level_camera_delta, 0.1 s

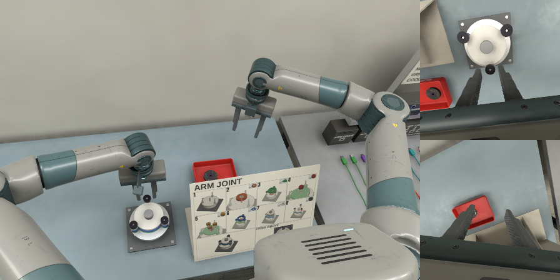R 202 851 675, 0 100 0, 94 0 -33, 68. L -122 939 457, 0 100 0, -98 0 -19, 38. Base. Camera 1079, 7 80 59, 100 -9 0

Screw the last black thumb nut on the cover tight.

R500500500500500500500 L503441474500464500500 B500500500
